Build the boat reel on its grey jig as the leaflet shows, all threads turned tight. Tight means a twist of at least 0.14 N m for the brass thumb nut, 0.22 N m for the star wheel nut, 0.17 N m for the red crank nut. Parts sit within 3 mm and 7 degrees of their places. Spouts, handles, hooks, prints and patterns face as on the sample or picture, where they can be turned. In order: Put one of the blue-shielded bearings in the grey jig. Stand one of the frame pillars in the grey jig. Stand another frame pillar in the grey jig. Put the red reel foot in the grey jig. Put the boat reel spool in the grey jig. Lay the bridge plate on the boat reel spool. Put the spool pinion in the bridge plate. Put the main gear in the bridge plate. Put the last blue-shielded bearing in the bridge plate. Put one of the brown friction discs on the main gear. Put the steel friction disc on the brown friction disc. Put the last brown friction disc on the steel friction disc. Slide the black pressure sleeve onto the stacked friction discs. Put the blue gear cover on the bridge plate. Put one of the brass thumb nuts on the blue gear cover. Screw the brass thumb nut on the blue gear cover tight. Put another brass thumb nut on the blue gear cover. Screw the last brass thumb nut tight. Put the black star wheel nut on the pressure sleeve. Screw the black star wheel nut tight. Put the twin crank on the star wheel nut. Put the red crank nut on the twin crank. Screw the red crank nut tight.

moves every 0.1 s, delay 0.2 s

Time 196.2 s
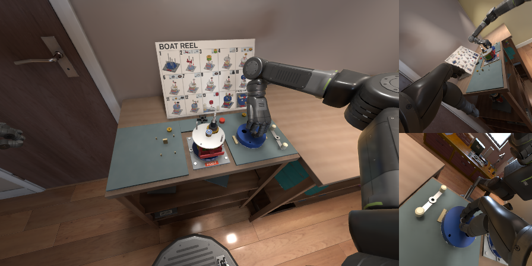C549 R556603339500600500516500401009t515535625i524560626m507559625r490540561l479540554e594542304 L397569284540586531431550447096t515512623i521394624m504394625r487393622l472396602e367549183 E487540

Rr500501497l500501498
R501496499
R501490499
R500478499500506500500r499501499l500501499
R499467499500516500500
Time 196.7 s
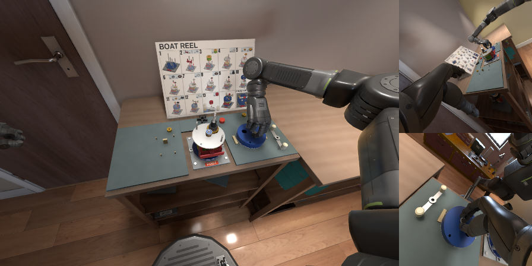C549 R556603339500600500516500401009t515535625i524560626m507559625r490541557l479541552e594542304 L397569284540587531431550447096t515512623i521394624m504394625r487393622l472396602e367549183 E487540

R496456498500526500500e507484493
R492450497500533500500i498493497r500501499e509480490
R485448494500536500500
R479450492500537500500
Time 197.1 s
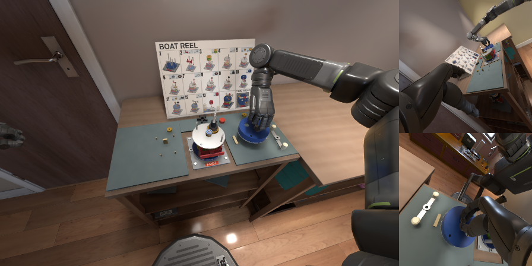C549 R555590339500600500493500400009t515535625i524560626m507559625r490542557l478542551e597536301 L397569284540586531431550447096t515512623i521394624m504394625r487393622l472396602e367549183 E487540

R472454490500537500500
R467459488500537500500e510483487
R461465486500538500500e509482487
R457471484500538500500e509484487
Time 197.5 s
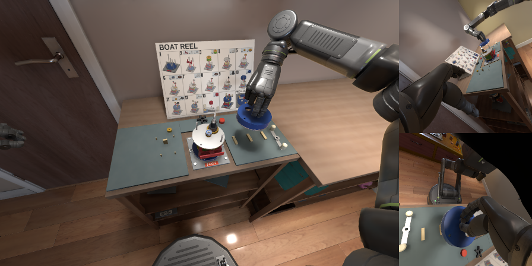C549 R546572336501600500447501415009t515535625i524560625m507559625r490542556l478542551e600530297 L397569284540587531431550447096t515512623i521394624m504394625r487393622l472396602e367549183 E487540

R453477483500538501500e507485488
R451483482500537501500e505485489
R451492483500536501500e502485491
R451498483500536500500e498483493
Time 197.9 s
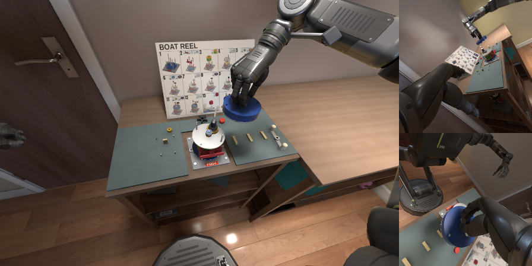C549 R526560329501600500410501457009t515535625i524560625m507559625r490542556l478542551e603523293 L397569283540587531431550447096t515512623i521394624m504394625r487393622l472396602e367549183 E487540

R459507485500532501500e498484493
R471514489500525501500
R484520494501515501500
R494524498501507500500
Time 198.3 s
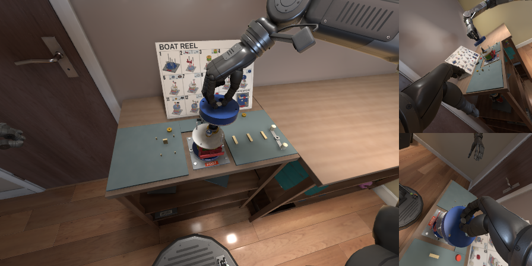C549 R510562324500600499400500497009t515535625i524560625m507559625r490542556l478542551e602518291 L397569284540586531431550447096t515512623i521394624m504394625r487393622l472396602e367549183 E487540

R500524500
R502521500
R502514500
R501507499
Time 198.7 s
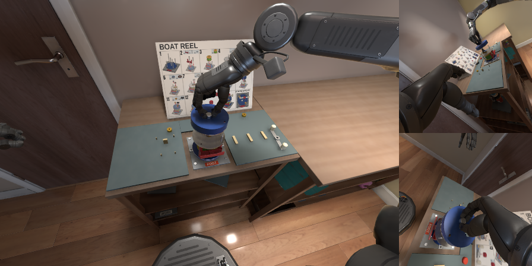C549 R508571324500600500400500503009t515535625i524560625m507559625r490542556l478542551e602520291 L397569284540586531431550447096t515512623i521394624m504394625r487393622l472396602e367549183 E487540

R501502499
R501500499
hold
hold
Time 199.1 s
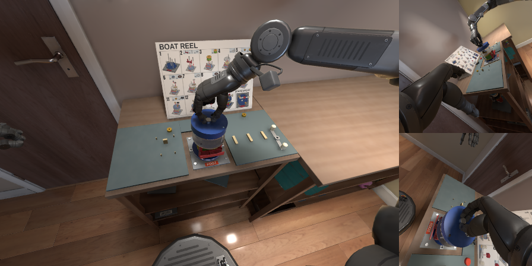C549 R508573324500600500400500503009t515535625i524560625m507559625r490542556l478542551e602521292 L397569284540586531431550447096t515512623i521394624m504394625r487393622l472396602e367549183 E487540

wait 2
R502500500
R503501501501501500500e500497498
R503503501502501499500
R503504500
R502505499
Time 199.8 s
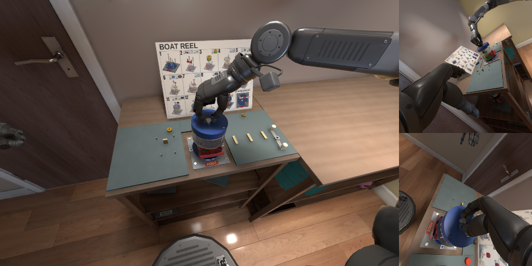C549 R509574324501600501400501504009t515535625i524560625m507559625r490542556l478542551e602520291 L397569284540586531431550447096t515512623i521394624m504394625r487393622l472396602e367549183 E487540

R502505500
R501505500
R501505500
R501505499501500500500
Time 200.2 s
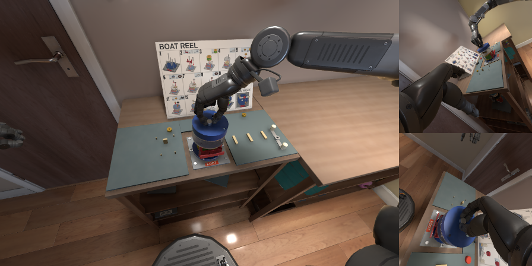C549 R509576324502600502400501504009t515535625i524560625m507559625r490542556l478542551e603521291 L397569284540586531431550447096t515512623i521394624m504394625r487393622l472396602e367549183 E487540

R501505499
R501505499
R501505499
R501505500
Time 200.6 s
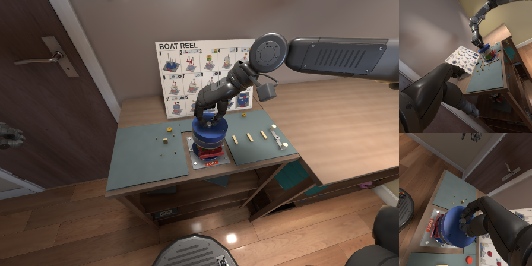C549 R509578324502600503400502504009t515535625i524560625m507559625r490542556l478542551e603521292 L397569284540586531431550447096t515512623i521394624m504394625r487393622l472396602e367549183 E487540

R501505500
R501503500
R501501499
hold
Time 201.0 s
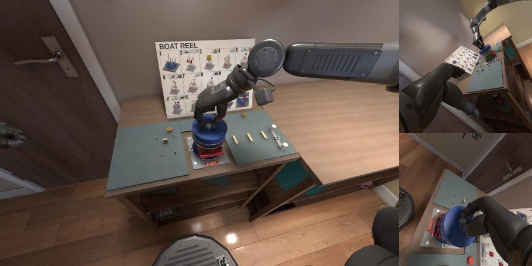C549 R509580324502600503400501504009t515535625i524560625m507559625r490542556l478542551e603522292 L397569284540586531431550447096t515512623i521394624m504394625r487393622l472396602e367549183 E487540

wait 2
R502502499
R502505499500501501500
R501506499
R501504500
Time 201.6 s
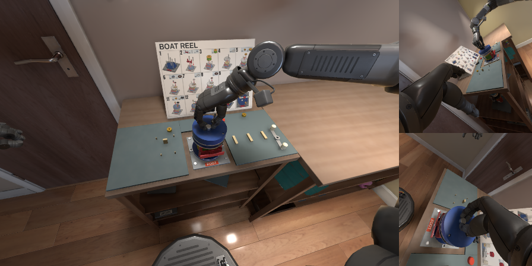C549 R510582324501600503400501504009t515535625i524560625m507559625r490542556l478542551e603523292 L397569284540586531431550447096t515512623i521394624m504394625r487393622l472396602e367549183 E487540

hold
R501501500t502514496m499492497
R500500500500499500500
hold
